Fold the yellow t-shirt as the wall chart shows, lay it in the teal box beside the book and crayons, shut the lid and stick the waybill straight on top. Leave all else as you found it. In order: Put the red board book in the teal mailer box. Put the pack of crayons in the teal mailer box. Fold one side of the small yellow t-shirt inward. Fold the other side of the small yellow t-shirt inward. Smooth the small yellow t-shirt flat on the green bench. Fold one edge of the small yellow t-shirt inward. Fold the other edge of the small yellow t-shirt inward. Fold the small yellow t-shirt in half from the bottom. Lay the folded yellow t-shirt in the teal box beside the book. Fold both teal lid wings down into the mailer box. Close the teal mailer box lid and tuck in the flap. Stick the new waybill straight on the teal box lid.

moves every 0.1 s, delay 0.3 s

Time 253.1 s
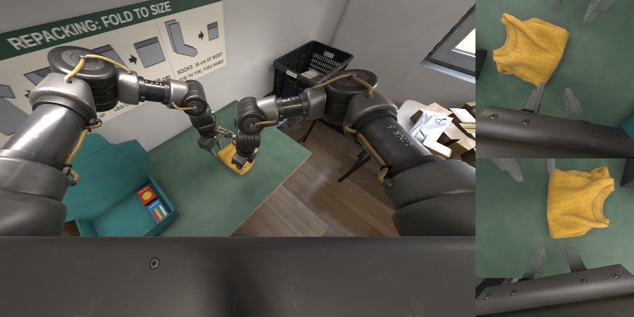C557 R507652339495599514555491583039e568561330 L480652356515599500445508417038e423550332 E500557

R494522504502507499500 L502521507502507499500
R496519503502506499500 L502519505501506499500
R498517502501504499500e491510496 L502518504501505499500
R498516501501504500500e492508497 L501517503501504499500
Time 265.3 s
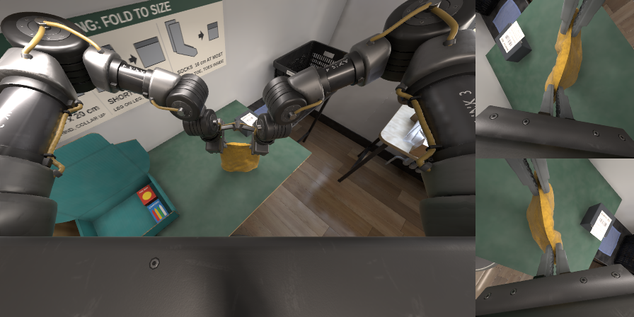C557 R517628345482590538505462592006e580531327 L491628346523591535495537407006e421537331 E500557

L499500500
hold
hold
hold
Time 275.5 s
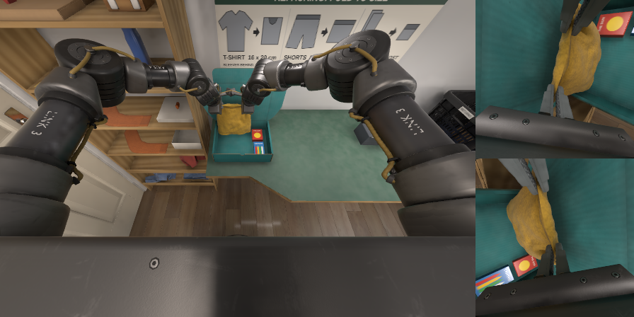C557 R511629407487577562502437578006e563544330 L485629408515577562498563422006e428547333 E500557

hold
R500504500 L500504499
R500509500 L500509499
R500513499 L500513499
R500513499 L501512500
R499512499 L501512499
R500511498 L500512498
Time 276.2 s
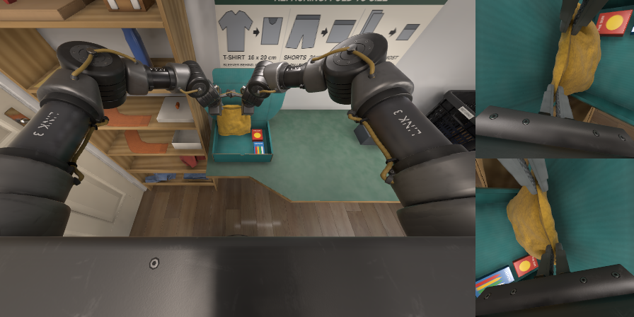C557 R511631407487577562502437578006e563546330 L484631408515577562498563422006e428548333 E500557

R500511496 L500511496
R500510495 L500510495
R500510492e506510500 L500510492
R500510490e506509500 L500510490
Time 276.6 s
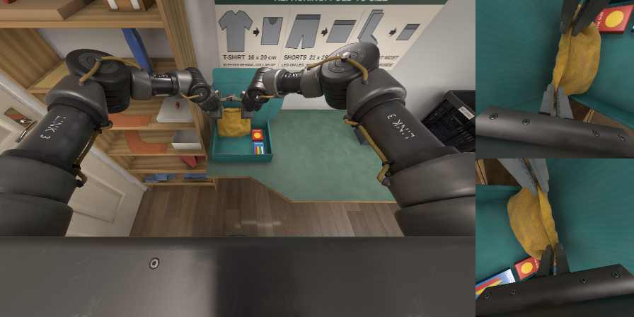C557 R511636407487577562502437578006e563549330 L485636407515577562498563422006e429552333 E500557

R501510488e508509500 L500510488
R500510488e505506500 L501510488
R500511488 L500511488
R500512488 L500512488
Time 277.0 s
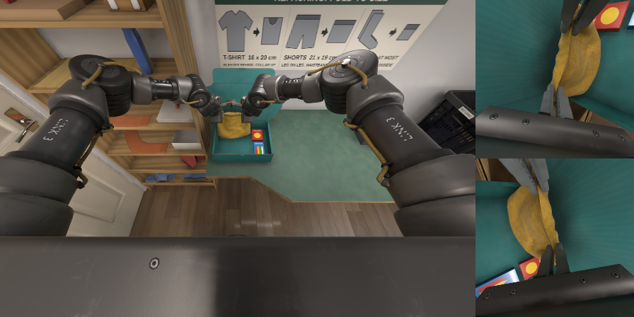C557 R511640403487577562502437578006e565553330 L485640404515577562498563422006e428555332 E500557

R500512487 L500512487
R500512487499500500500 L500512487499500500500
R500512486 L500512486e500505499
R501513486498500500500 L500513485498500500500e501503500
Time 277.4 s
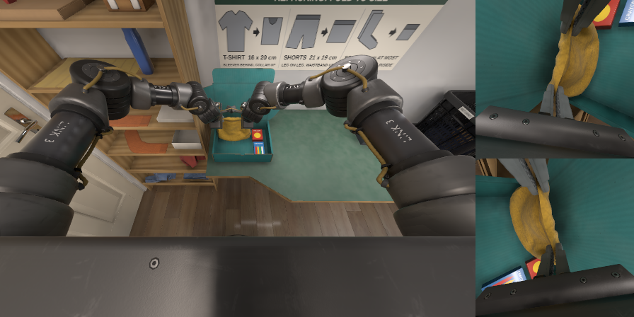C557 R511644399487577562502437578006e566555330 L485644400515577562498563422006e426556332 E500557

R500514484498500500500 L500514484498500500500e501504500
R500514485498500500500 L500514485498500500500e498509499
R500507491 L500507491e498504499
Le498503499
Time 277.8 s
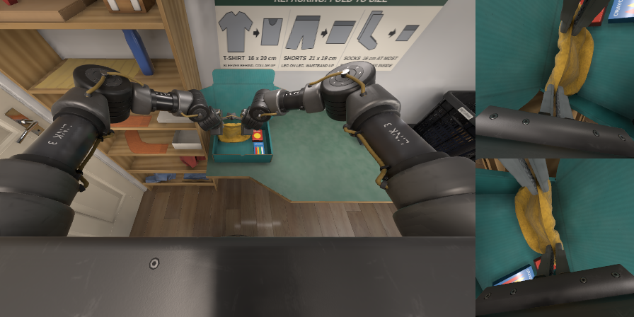C557 R511649393487578561502439579006e568558330 L485649393515579560498561421006e426558332 E500557

L500500499
R500500499
hold
hold
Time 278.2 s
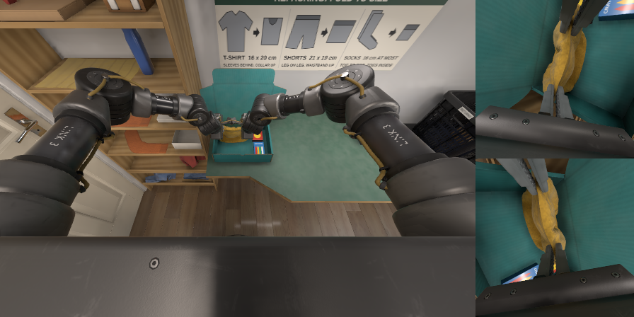C557 R511652391487579560502440580006e568559330 L485652391515579559498560420006e425561332 E500557

hold
R500505493497500500500 L500505493497500500500
R500510485495500500500 L500510485495500500500
R500514481493500500500 L500514481493500500500
R500513481493500500500 L500514481493500500500
R500513482493500500500 L501513482493500500500
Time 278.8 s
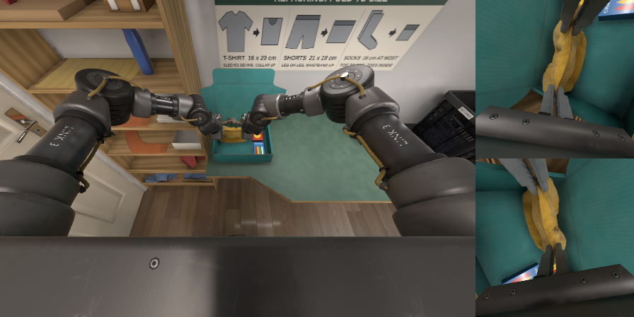C557 R511653390487580559502441580006e568560330 L484653390515580559498560420006e425561332 E500557

R500513483493500500500 L501513482493500500500
R500512484492500500500 L501512484492500500500e502503500
R501511485492500500500 L500512484492500500500e503503500
R500511486492500500500 L500511486492500500500e503503500
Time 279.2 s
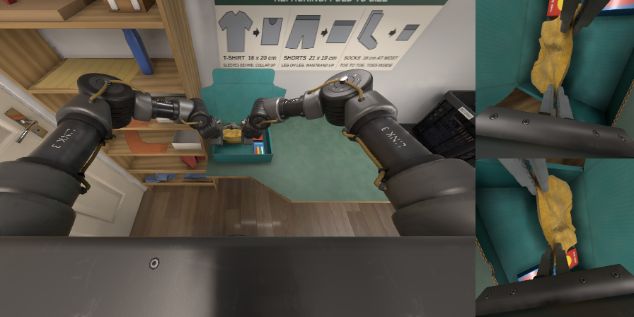C557 R511658383487585552502448585006e568562330 L484658383515585551498552415006e425563331 E500557

R501511487493500500500 L500511486492500500500e503503500
R500510487492500499500 L500510487492500500500
R500509487492500500500 L499510488492500500500
R499509488492500500500e494502500 L500509489492500500500
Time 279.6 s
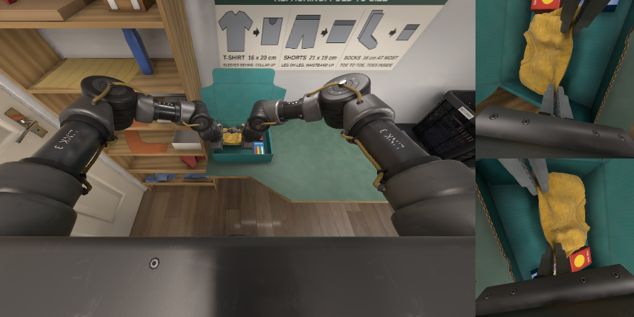C557 R511662377486589543502457590006e568564329 L484662377515589543498543410006e425565331 E500557

R500510489492500500500 L500509489492500500500
R500509490492500500500 L501508490492500500500
R500508490492500500500 L500508490492500500500
R500507491492500500490 L500508491492500500500
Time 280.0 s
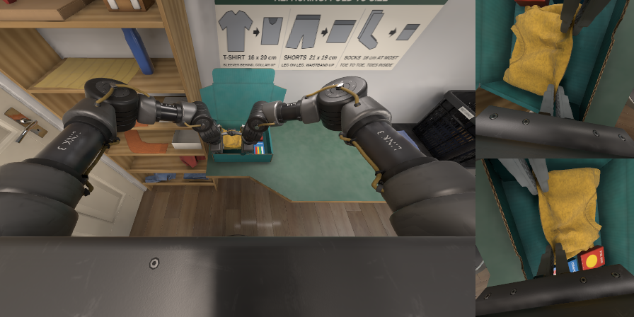C557 R511666372486593533502466594006e568565329 L484666373515593533498533406006e426566331 E500557

R500506493492500500500 L500507492492500500500
R500504495 L500504495
hold
R500500499 L500500499
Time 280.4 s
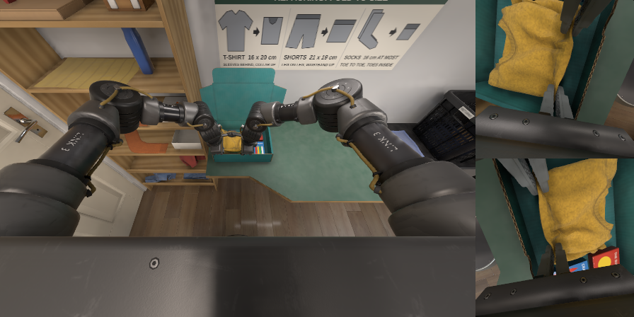C557 R511669368486597522502478597006e565567329 L484669369514597522498522403006e428568331 E500557

R500500500
hold
hold
hold
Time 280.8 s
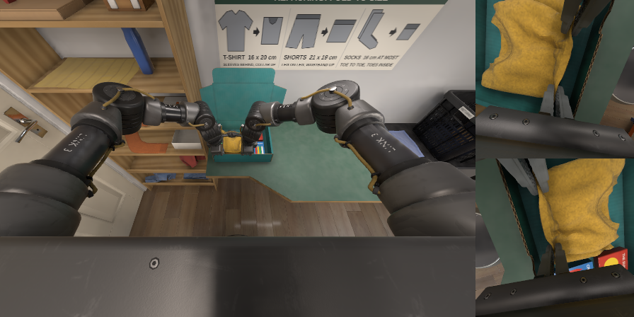C557 R511670367486597519502481598005e565568329 L484670368514597519498519402006e429568331 E500557

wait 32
R500496503503500500500 L500496503503500500500
R500491506507500500500 L500491507507500500500
R500487510509500500500 L500487510509500500500
R500485511509500500500 L500485511509500500500
R501484512509500500500 L500484512509500500500
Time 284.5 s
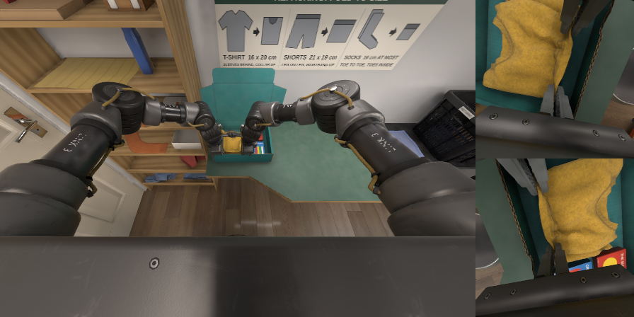C557 R511669368486596523502477597005e566567329 L484669369514596523498523403006e428567331 E500557

R501484513509500500500 L500484513510500500500
R500483514509500500500 L500483514509500500500e497489501
R499482515509500500500 L500482515509500500500e497489501
R500480517510500500500 L500480517509500500500e497488501
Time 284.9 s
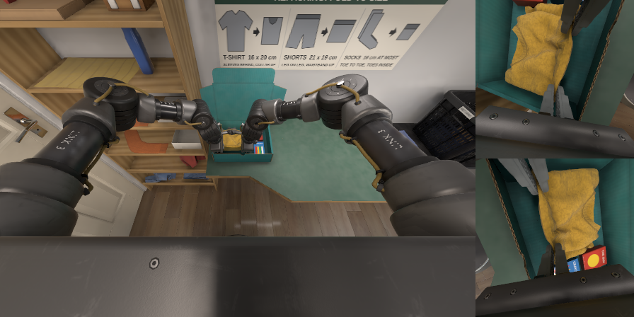C557 R511664372487593533502467594005e567564329 L484664373515593533498533406006e426565331 E500557

R500479518510500500500 L500479518509500500500e498490501
R500476521510500500500 L500476521509500500500e498488501
R500475523509500500500 L500475523509500500500e499488501
R500474525509500500500 L500473525510500500500e500486501
